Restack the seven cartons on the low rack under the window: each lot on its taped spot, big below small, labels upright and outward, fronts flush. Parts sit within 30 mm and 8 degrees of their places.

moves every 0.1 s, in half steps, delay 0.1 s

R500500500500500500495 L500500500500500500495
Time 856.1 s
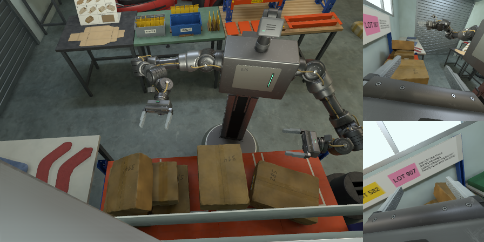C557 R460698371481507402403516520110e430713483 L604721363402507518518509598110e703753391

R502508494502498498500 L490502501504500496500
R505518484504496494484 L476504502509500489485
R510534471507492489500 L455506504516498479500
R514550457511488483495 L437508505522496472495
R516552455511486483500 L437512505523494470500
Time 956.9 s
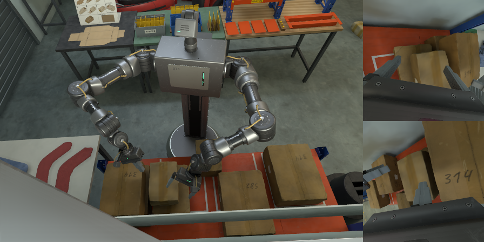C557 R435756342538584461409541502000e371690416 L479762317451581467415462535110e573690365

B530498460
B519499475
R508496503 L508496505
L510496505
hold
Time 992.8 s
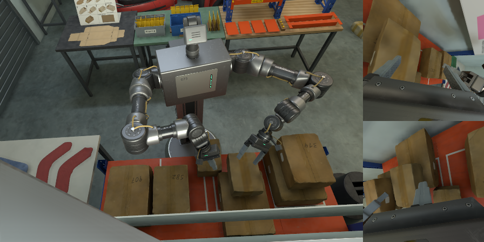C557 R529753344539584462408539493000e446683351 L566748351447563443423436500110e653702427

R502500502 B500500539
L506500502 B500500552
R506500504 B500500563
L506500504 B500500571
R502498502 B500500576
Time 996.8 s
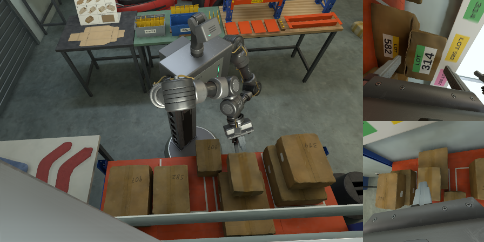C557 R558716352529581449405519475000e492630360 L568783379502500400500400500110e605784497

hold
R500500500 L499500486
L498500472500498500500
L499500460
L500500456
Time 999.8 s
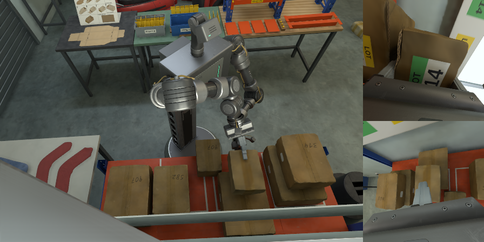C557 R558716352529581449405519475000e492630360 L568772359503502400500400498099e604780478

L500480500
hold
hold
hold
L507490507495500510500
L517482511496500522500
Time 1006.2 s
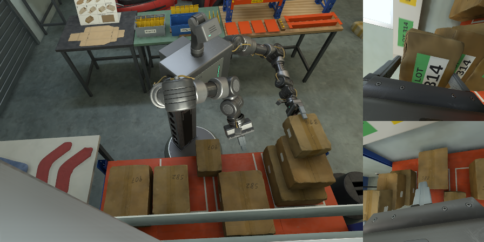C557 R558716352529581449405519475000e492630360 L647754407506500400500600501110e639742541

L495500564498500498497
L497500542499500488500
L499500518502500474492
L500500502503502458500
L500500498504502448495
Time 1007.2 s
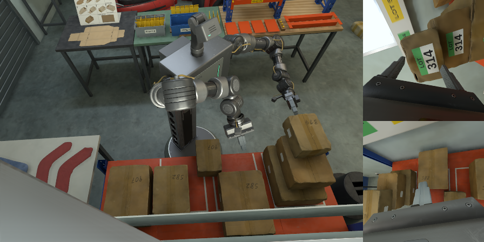C557 R558716352529581449405519475000e492630360 L647754418505500400555583503091e638737548

L500500500503500436497
L500500500503500436500
L498500500503500438497e506492497
L500498500503500438500
L500498500505500438500
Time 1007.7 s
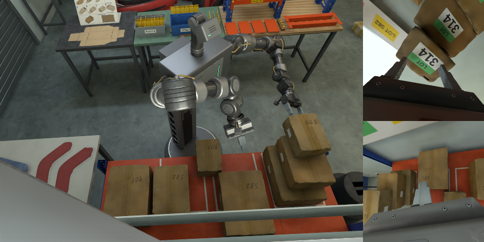C557 R558716352529581449405519475000e492630360 L646754418504500400592538504082e639736547

L500500500504500446500
L500500498502500454500
L499500486500500470500
L500500472
L501500460500500496500
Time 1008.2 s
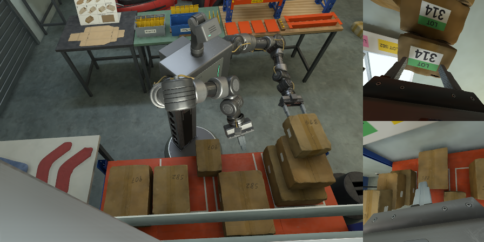C557 R558716352529581449405519475000e492630360 L647754417504500400600501504082e640736547

L501500458
L500498454500500500497
L502500450
L502500450
L502500454
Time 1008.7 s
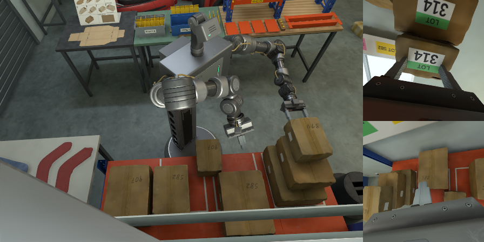C557 R558716352529581449405519475000e492630360 L647754406505500400600499505079e641742536

L502502456
L501502460
L500500474
hold
hold
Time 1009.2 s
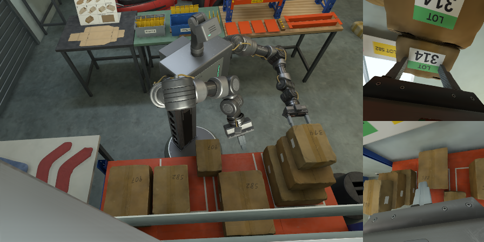C557 R558716352529581449405519475000e492630360 L647754398504500400600500504079e642745530

L500502498
L500502498
hold
hold
R500500496
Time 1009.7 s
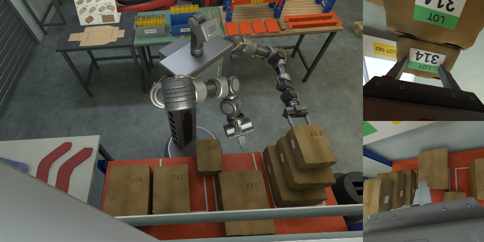C557 R558716352529581449405519475000e492630360 L647754398504500400600500504079e642745530

hold
R500500498
hold
hold
R500502502 L499500516
L497500534
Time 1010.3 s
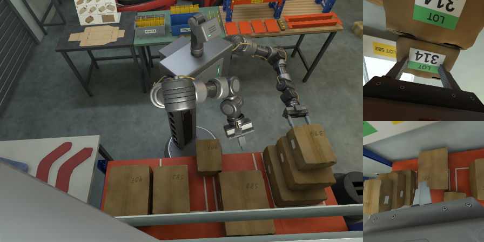C557 R558716351529581449405519475000e492630360 L647754398505500400600500505079e642745530

R498502502 L495500556502500498500
R500502500500498500500 L495500566502500494496
R500510494500496500500 L493504560505498482500
R503518488500494500500 L493510542509496469490
R506526480500490500500 L492512521514494455500
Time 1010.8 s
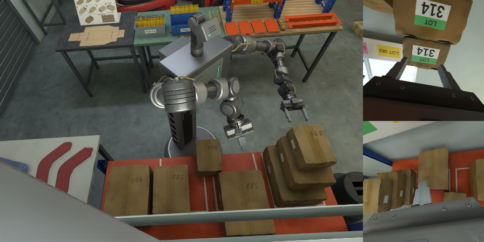C557 R558718351530581450406519473000e492632358 L646755412506503400599488506069e640739543

R510530477500488500500 L491516509520494447494
R510534477500488500500 L490516501523496444500e506486499
R508534479500488500500 L490516501523498442494e508486495
R508532479500486500500 L490516501525500442500e506490495
R508532479500486500500 L490516501527500442494e506494495
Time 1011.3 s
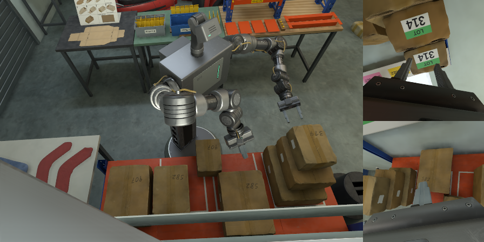C557 R560726346535581453408518464000e492638352 L644759413513515402585447503057e641736543

R508532477498486500500 L490516499527504444500
R508536477500488500500 L490516501529506444494
R510534479500488498500 L490516501529508444500
R510534479500488498500 L490516501531508446493
R508532479500486500500e488532475 L490518501531510446500
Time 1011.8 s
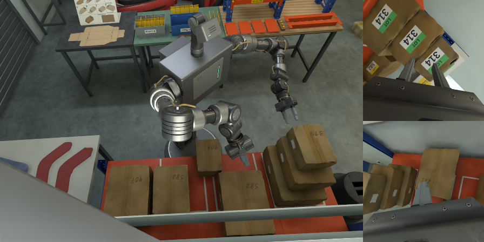C557 R562734340540581457413519454000e490647344 L642763414520529406549415484039e643735541

R508532477500486500500 L490514501533514446494
R508532479500486500500 L490516503532516448500
R508534479500488500500 L490516501534518449494
R508534479500486500500 L488518501534520451500
R508534477500486498500 L490516501534522453494
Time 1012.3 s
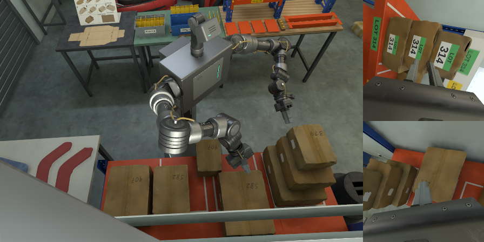C557 R564742335544581462419518445000e486655338 L639767414525544414504410456026e645734537

R508534479500486498500 L488516503534522455500
R508534479500488500500 L488516503536524455494
R508534479500488500500 L488516503536528455500
R510532479500488500500 L490516503536530457495
R508534479500486500500 L488518503536532459500e519472443
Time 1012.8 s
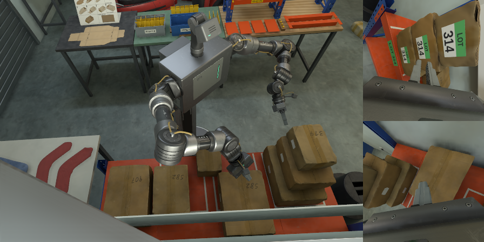C557 R567752329549581467426518435000e482667331 L636771415528559424456437436008e649731525

R508532479500486500500 L488516503535532461500
R506530480500488500500e489526489 L490514503535532463500
R505526482500490498500e493522491 L490514503531528468492
R505522486500492498500 L494510501524522476500
R505516490500494500500 L496508502517516485500
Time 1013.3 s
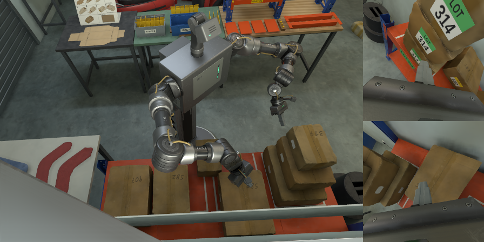C557 R569759324552581472433519428000e479673328 L634775415529569434426472439000e653725512

L498504502509510493500
hold
L500500502
hold
hold
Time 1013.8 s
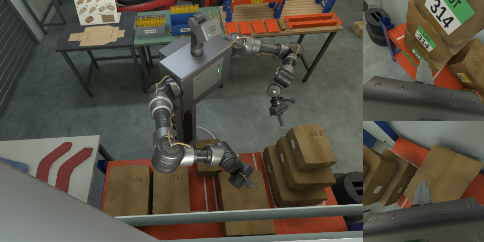C557 R569760323552581473434518427000e479674328 L633775416529570435423477441000e653724511

hold
hold
L500502498
hold
L500502500
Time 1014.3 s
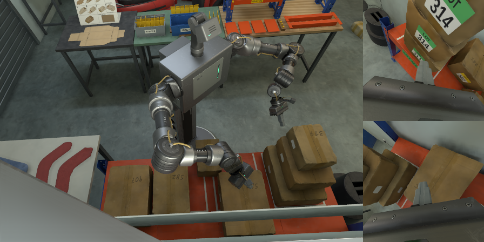C557 R569760323552581473434518427000e479674328 L633776415529570435423477441000e653724510

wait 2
L500500500
B498500497
B492500487
B482500472
R492498501 L494496500 B472501457
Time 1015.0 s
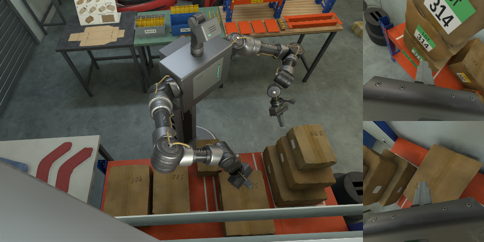C557 R567760323552581473433518428000e477674329 L633776414528570435422477442000e653724510

L490494501500500498500 B465502444
R488496503 B458503434
B453503429
L500500500 B450503425
B450504423
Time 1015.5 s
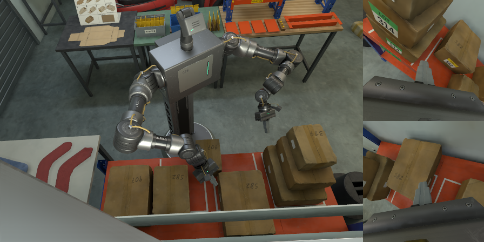C557 R523760328545581463420518443000e437674352 L606776404515571431412477459000e645724493

B452504424
R498500500 B455503431
B460502440
R504500498 L504502500 B467502450
R508500499 B475501462
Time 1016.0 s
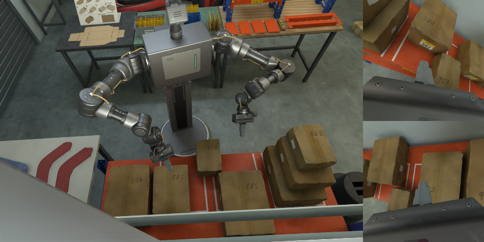C557 R470760348534581452408519465000e393674393 L570775400496570429404478483000e631724474

B484501477
L504502496 B494500490
R506504495 L506502497 B505500489
B516500477
R500504494 L500504494 B527499459
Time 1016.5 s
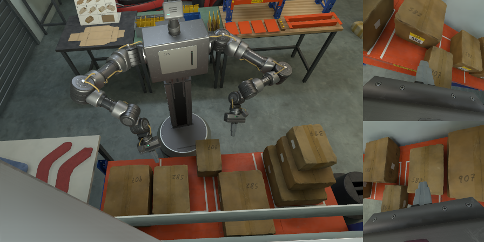C557 R456759356530581449406518473000e382674406 L559775400491570429403477491000e626724469

B535499444
R490504495 L491502493 B543498433
R492504497 B547497427
B549497423
B550497424
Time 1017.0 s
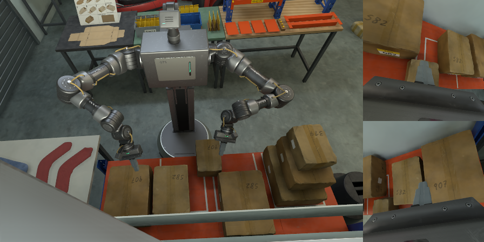C557 R422760343518581444402518494000e359674411 L532776363475570434403477512000e611724411

L500498502 B548497427
B542497434
B535498445
L501496506 B527498460
R506494504 L505496506 B516499476
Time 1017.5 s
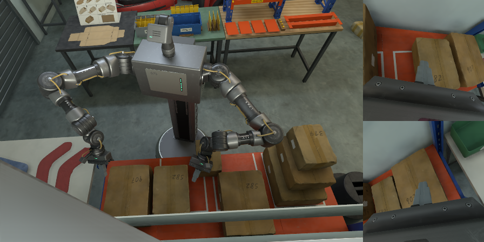C557 R386761339506581442403518516000e342674418 L498776335461571441408477533000e589724370

hold
R510494503 L510498505
hold
L502498502
hold
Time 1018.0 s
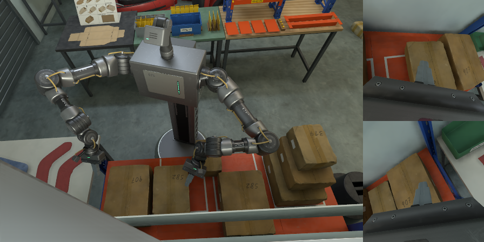C557 R381759340503581441404518520000e339674419 L493776331459570442410477537000e584724362

hold
hold
hold
R498506498500498500500 L490502501504498498500
R493516493500494500500 L474508500508496497500
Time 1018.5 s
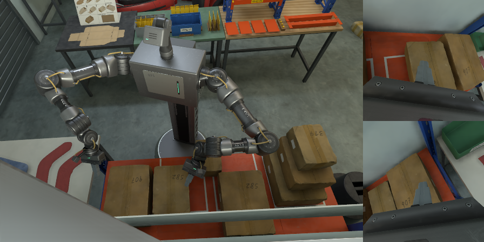C557 R381760340503581441404518520000e339675419 L492776331459571442410477536000e583724361

R483530485500490500500 L450514496515492493500e410478446
R478540480500486500500 L434518497519488492500e385454434
R476548476500482500500e482556504 L420520495523484488500e357428428
R474552476500480500500e479564506 L416522497527482486500e346418441
R474554474498480498500e488556503 L412522499529482486500e349418459
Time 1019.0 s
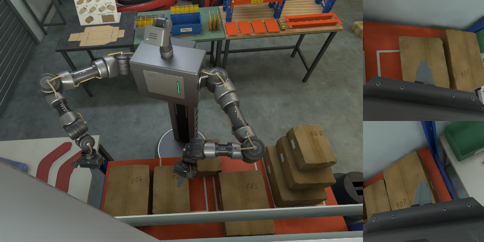C557 R377767336509581442402518511000e337682419 L480779330467579449406478527000e562716350

R474554474498480500500e496544496 L410522499529482486500e352424474
R476554474498478500500 L412522497529482486500e360448488
R476554474500478500500 L414520497529482486500e365464501
R476550476500480500500 L420520499527484488500e381482508
R480544478500484500500 L426518500523486490500
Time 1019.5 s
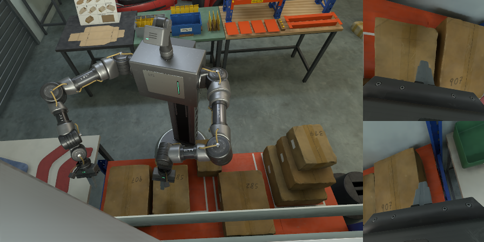C557 R370782329520581445402518491000e336696417 L456786329486594469401487505000e520700345

R485532485498488500500 L444512499517490493500
R491522489498492500500 L462508501510494495500
R497510494 L482504501506496499500
hold
R502498500500500500500
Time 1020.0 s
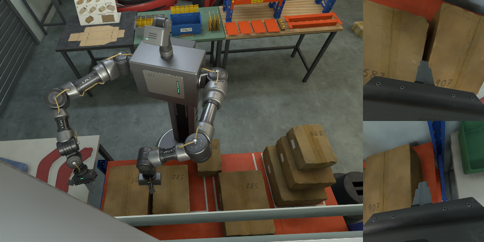C557 R367789326525581446403519483000e337700415 L445788329493597479400492497000e508701348

hold
hold
R498510498 L500514500
R496522498502500500500 L498530498
R498530498 L500542498
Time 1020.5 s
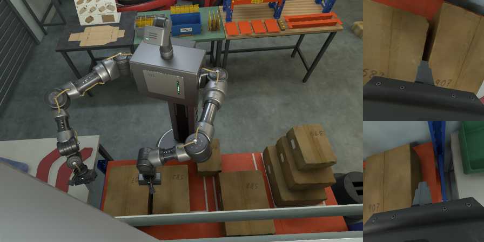C557 R367789325525581446403519483000e337700415 L445789329492597479400491497000e508702348

R500530498 L498542498
R500526500 L492534499
R500520500 L484522499
R500514502 L476512500
R500510502 L470504500
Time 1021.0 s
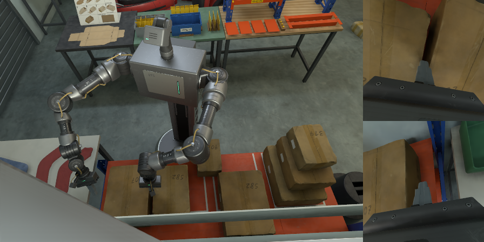C557 R367796325525581447403519483000e339704414 L444798329492597479400491497000e505708349

R500506500 L466500499
R500506498 L460500499
R498510498 L454500498
R492510501 L454500498498502504500
R492510501 L466500501493502507500
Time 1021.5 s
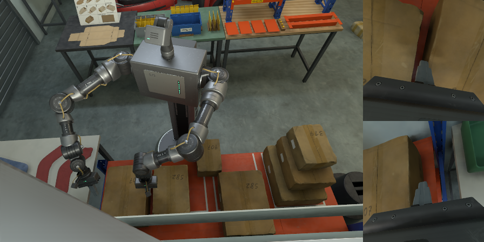C557 R368798325525581447403518483000e340706413 L439798329494598479400493497000e497709352

R496508502 L484500503489502509500
R500510500 L498500502487504509500
R502508498 L508500501485504509500
R502510500 L510502501485504509500
R502510500 L512506501485502509500
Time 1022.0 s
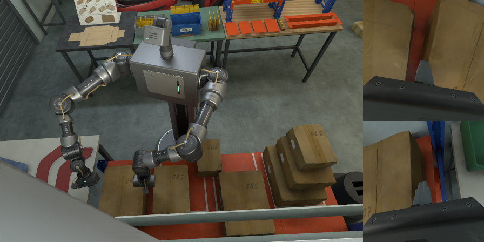C557 R366800325525581447403519483000e340708413 L435799328489595471401488500000e499709351

R502514500 L508518501483502509500
R506518499 L504528500481502508500
R512518501 L494530500485502507500
R518514501 L484522499489502507500
R520506502 L480512500494502503500
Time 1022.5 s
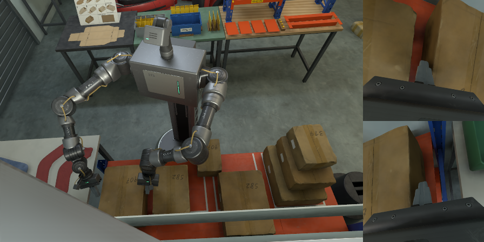C557 R368804325525581447403519483000e341710412 L437803329481589458402481504000e504714350

R520502502 L484504501
R520500500 L482500501
R524500500 L478500500
R528498498 L476498500
R530490498500496496500 L474490502
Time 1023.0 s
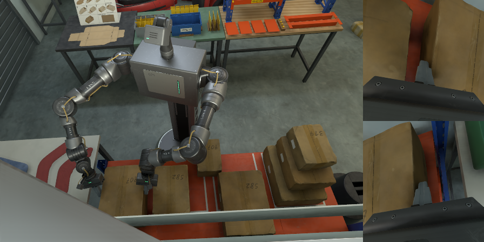C557 R371804325523581446403517484000e342711411 L435805328482588456402482504000e502715351

R530470496 L472470502e490476499
R530448496 L470448504
R532432497 L472432504
R534436503e496464500 L475434510
R538454503 L477454510
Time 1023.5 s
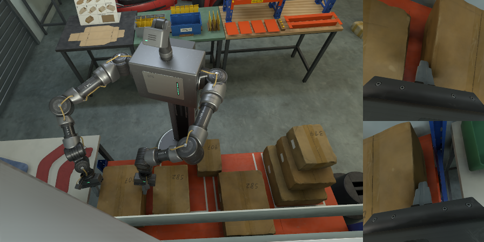C557 R370799324520583447402515486000e341706412 L434799327484589457401484503000e500711351

hold
hold
hold
hold
hold
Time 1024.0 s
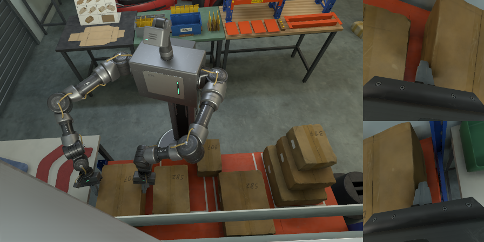C557 R370795325520583447402515486000e340703412 L434796328485589457401484503000e500708351

hold
hold
hold
R531488487 L472486494
R531490470 L472488478
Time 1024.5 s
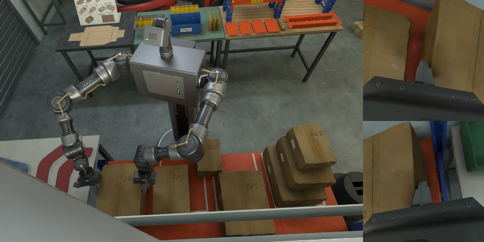C557 R370795325520583447402515486000e341703412 L434796328485589457401484503000e500708351

R528492448 L468490455
R528496434 L467494439497506510500
R526502430497496492500 L463500437
R527508438 L464504445
R525516460 L471512467
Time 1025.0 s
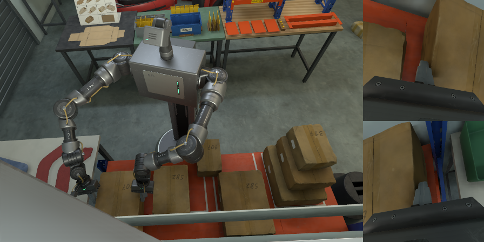C557 R368798311520583447402515487000e351709402 L432799314484589457401484504000e498711352

R524520480 L479518486497506512500
R522520496 L484516501
R522510500 L488508503
R522498500 L490498503
hold
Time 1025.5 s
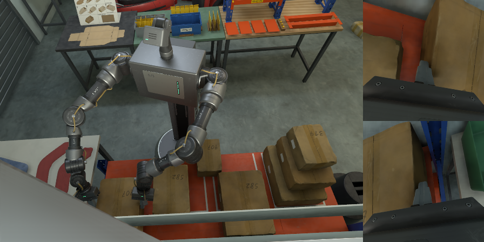C557 R367804307521582447402516486000e356715400 L432804310482588456402482505000e498715352

hold
R514500501 L492498503
R506498502 L498498502
R496494502 L508494503
R488486501 L516486503
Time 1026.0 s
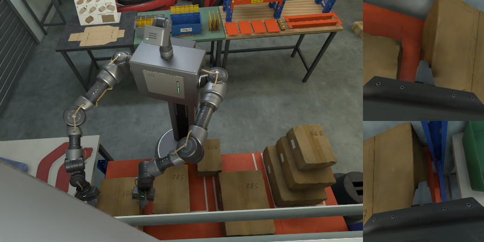C557 R367804308523581446403517485000e355716401 L432804310480588456402481506000e500715352

R488464501 L518464501
R502442504 L516446503
R527428510500500498500 L525436510502500504500e542448481
R551424516502498498500 L543436516503502506500e566448477
R574428522504498498500 L562444521505504508500
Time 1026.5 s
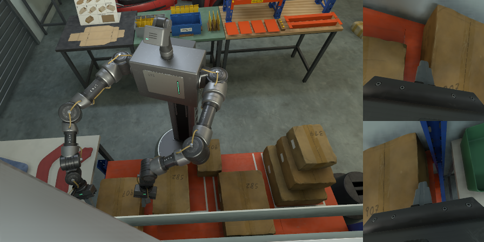C557 R368795308524581447403519484000e352709402 L436795311478587456403479507000e507709348

R590432526504498498500e496436502 L572454526505504510500
R598440530504498496500e502440500 L580462529507504511500
R600442532504498496500e506446499 L582464529507504513500
R602452534504498496500 L584470531507504511500
R604456531504498496500 L584470531505504512500
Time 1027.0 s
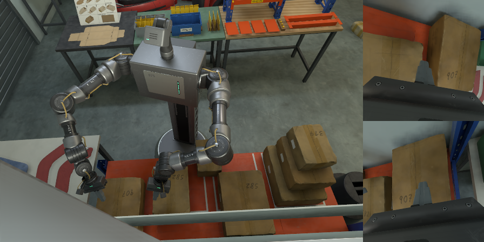C557 R389779315527582449404521483000e350694403 L453784317469587461405470509000e532701344

R606470533504498496500 L586478533507504513500
R610474533504498496500 L590484531507504513500
R611484535504498496500 L592490532507506513500
R611492535504498496500 L592496534507506513500
R611498535504498496500e553494468 L592500534507506515500
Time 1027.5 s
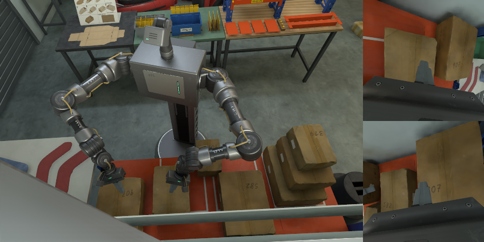C557 R415771323530583452405524483000e357688399 L475779325459585466409460510000e562700348

R611504535504498496500e563494465 L590502533507504515500
R611508535504498496500 L592508534507504513500
R611514535504498496500 L592512534507506513500e606514575
R609518535504498496500 L590518533507506513500e598510578
R607524535504498496500 L590522533507504513500
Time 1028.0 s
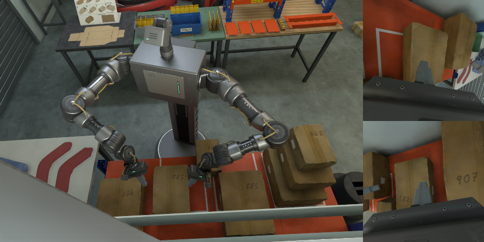C557 R446772332533583456406528482000e375689389 L500780334447581474415448512000e596705368

R605528535504498496500 L588528533507504513500
R606530533504498496500 L586530531505504512500
R598534532 L580532529505504512500
R586532529502498498500 L572530526505504510500
R566524522502498498500 L554524521503504508500
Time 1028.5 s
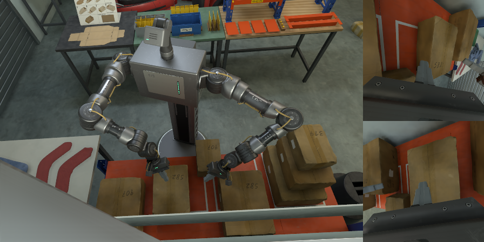C557 R469779339536584459407531482000e390695384 L519787341439576479421439511000e611707384

R545516514 L537516515501502506500
R521508508 L517508507502502502500
hold
hold
hold
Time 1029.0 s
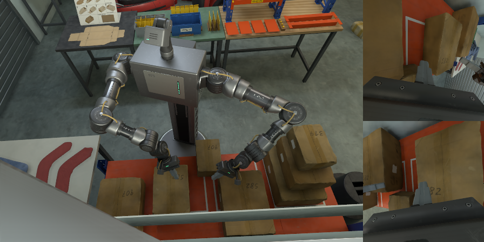C557 R480783343536584460407532481000e399699383 L528790344435574482424436512000e615708391

hold
hold
hold
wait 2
B500500496
B500500484
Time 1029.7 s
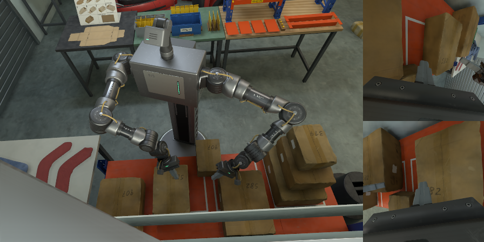C557 R480783343537584460407532481000e399698383 L527790344435574482424436512000e615708390

B500500467
R496498500 B500500451
R492500499 L494500500 B500500439
R494500501500500498500 L494498500 B500500431
R496500502e500494498 B500500429
